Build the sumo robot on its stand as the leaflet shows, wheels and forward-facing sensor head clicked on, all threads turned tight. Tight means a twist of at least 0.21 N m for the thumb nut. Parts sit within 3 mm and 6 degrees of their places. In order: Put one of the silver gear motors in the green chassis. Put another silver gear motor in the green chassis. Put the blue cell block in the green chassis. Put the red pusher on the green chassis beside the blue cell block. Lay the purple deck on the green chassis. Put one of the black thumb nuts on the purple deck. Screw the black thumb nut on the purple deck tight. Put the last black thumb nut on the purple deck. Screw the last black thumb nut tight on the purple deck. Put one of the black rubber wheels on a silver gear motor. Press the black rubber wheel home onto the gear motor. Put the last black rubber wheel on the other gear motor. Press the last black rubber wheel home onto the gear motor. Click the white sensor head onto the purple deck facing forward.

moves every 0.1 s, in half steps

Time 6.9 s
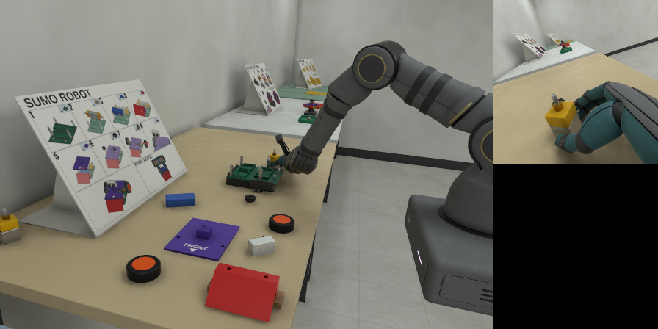C518 R531590523436547561569500572034t513516605i518562605m503563605e571506439

Rt500505500i500495500m500495500
Rt500504500i500495500m500495500
Rt500504500i500494500m500495500
Rt500503499i500498499m500500499
Rt500510497i500494498m500498499
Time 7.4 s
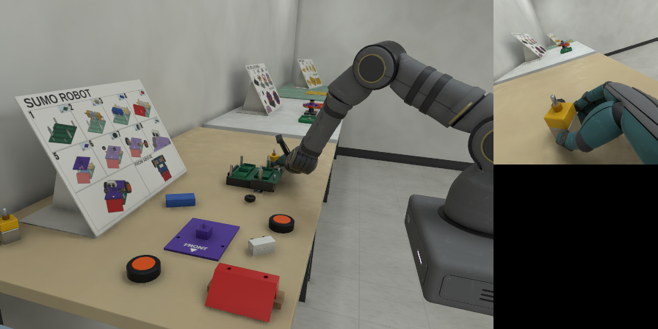C518 R531590523436547561569500572027t513518605i518558606m503558605e571506439

Rt501517495i500491497m500497498
Rt501518495i499489497m500495498
R500486500m500494499
R500460500501498498500i499488497
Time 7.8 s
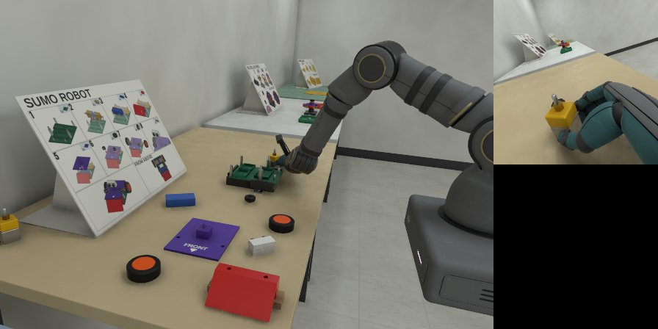C518 R531589523436547561569500572025t512520604i517558605m503559605e572506439

R502428494502490488500
R508404484507478470500t502517496m500494498
R514398473510466455500
R519408466513458443500
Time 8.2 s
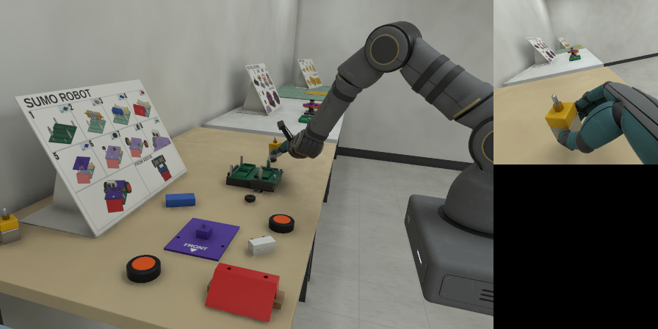C518 R532576521437554556561489579025t512520604i517557605m503558605e576495434

R519426465513452436500
R518444464512450434500
R518456464512448434500
R517464466512446434500
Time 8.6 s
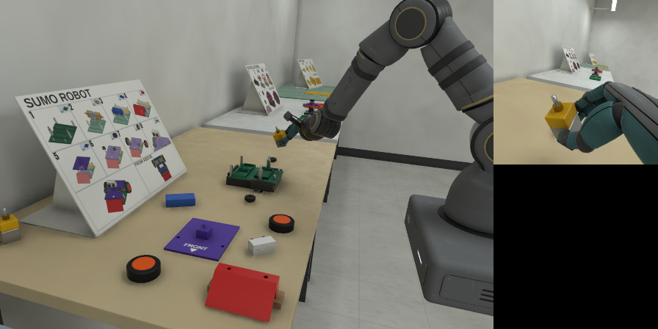C518 R535566515446572544529466590025t512520604i517557605m503558605e583485427

R514470467511446436500
R514476467511444436500
R514480467513444436500
R514482467513444436500
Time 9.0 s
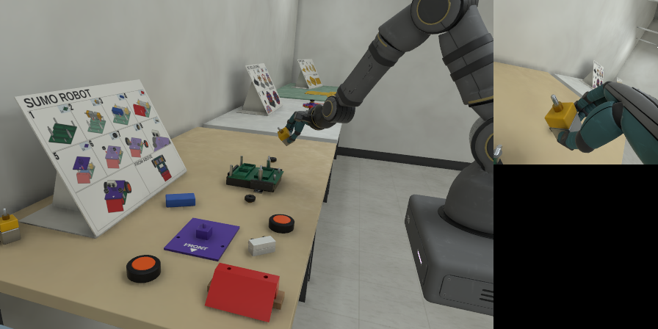C518 R538562509463586535485457589025t512520604i517557605m503558605e591478423

R512486468512446438500
R512488468511446442500
R510492474508456454500
R507494486504474472500
